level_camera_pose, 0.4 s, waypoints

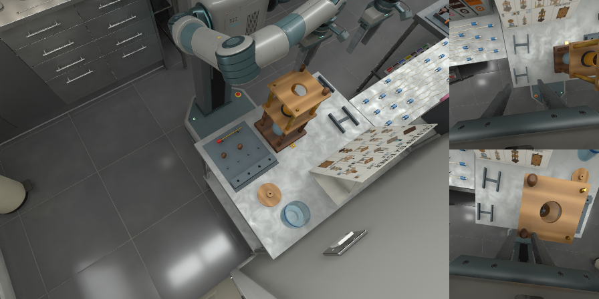R 311 744 668, 0 100 0, -83 0 -56, 40. L 542 736 765, 0 100 0, -83 0 -56, 73. Base. Camera 1901, 2 92 39, 100 -2 0
R578686417500600500417500444040 L635684441500600500417500444073 B500500500

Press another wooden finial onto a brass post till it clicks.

R565677406
